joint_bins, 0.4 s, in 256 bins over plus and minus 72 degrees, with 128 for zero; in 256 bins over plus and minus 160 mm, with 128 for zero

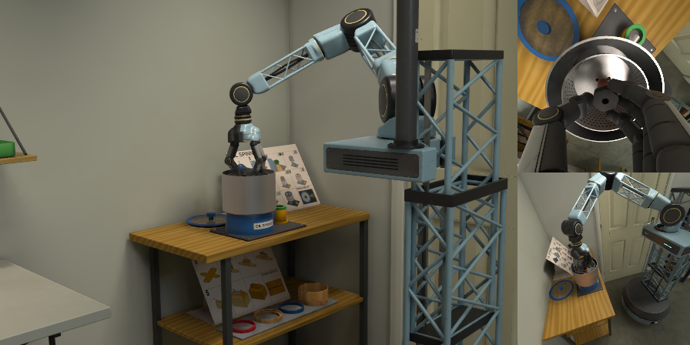R joints 44 62 65 104 -65 64 -166, 705 -18 213, -5 -3 -100, -84 -54 6, 38, tips 0 -29 176, 30 15 175, 0 32 179, -30 15 176. Torso joints 640. Camera -914 1641 569, 68 -72 -15, -73 -68 -2

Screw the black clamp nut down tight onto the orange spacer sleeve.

127 128 127 127 128 129 128 39 128 128 128 128 128 128 128 128 128 128 128 128 128
